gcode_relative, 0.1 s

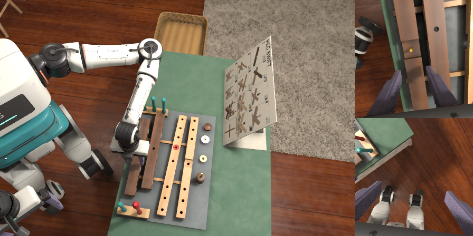R 436 -61 328, 0 0 -100, 0 -100 0, 128. L 374 282 86, 0 0 -100, 74 67 0, 49. Base. Camera 766 149 1172, -35 31 -88, 63 78 2

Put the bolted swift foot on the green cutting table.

T2 G91 G1 X-0.8 Y1.3 Z-7.6 A0.0 B0.0 C0.2 S49.5
